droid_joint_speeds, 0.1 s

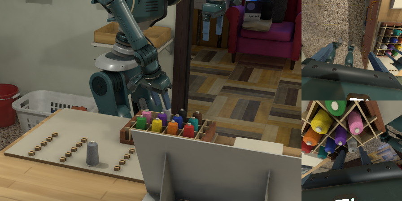R joints -39 126 -11 109 -19 26 80, 369 -373 126, 13 38 -91, -96 29 -2, 43. L joints 104 2 -89 84 -76 92 -97, 410 -75 323, 0 0 -100, 0 -100 0, 110. Torso joints 466. Base. Camera 1154 -1819 772, -47 81 -36, 86 51 3

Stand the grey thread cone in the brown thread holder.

[0.30, 0.00, -0.50, -0.28, -0.23, 0.22, -0.31, 0.54, 0.00, 0.00, 0.00, 0.00, 0.00, 0.00, 0.00, 0.00, 0.000, 0.000, 0.000, 0.00]
